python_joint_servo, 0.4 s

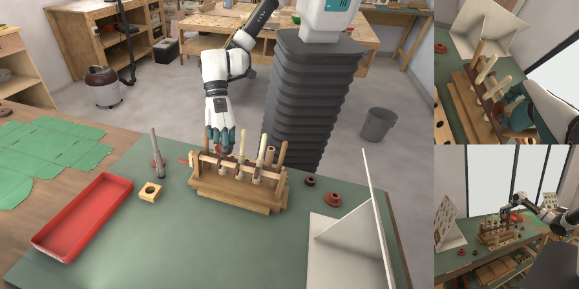R joints 19 35 93 41 -75 -9, 525 -410 179, 0 -1 -100, 98 19 0, 22, tips 15 28 124, 23 63 126, 6 65 126, -10 40 65, -21 39 59. Torso joints 447. Base. Camera 1037 -431 607, -76 0 -65, -1 100 1
arm.servo_j([0.339, 0.605, 1.618, 0.711, -1.305, -0.165])
arm.gripper.move(0.022)
arm.move_thumb(0.015, 0.028, 0.124)
arm.move_index(0.023, 0.063, 0.126)
arm.move_middle(0.006, 0.065, 0.126)
arm.move_ring(-0.010, 0.040, 0.065)
arm.move_little(-0.021, 0.039, 0.059)
torso.move(0.447)
base.move(0.000, 0.000, 0.000)

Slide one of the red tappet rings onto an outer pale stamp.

arm.servo_j([0.335, 0.604, 1.614, 0.709, -1.297, -0.168])
arm.gripper.move(0.031)
arm.move_thumb(0.015, 0.022, 0.125)
arm.move_index(0.023, 0.069, 0.126)
arm.move_middle(0.006, 0.071, 0.126)
arm.move_ring(-0.010, 0.040, 0.064)
arm.move_little(-0.021, 0.040, 0.058)
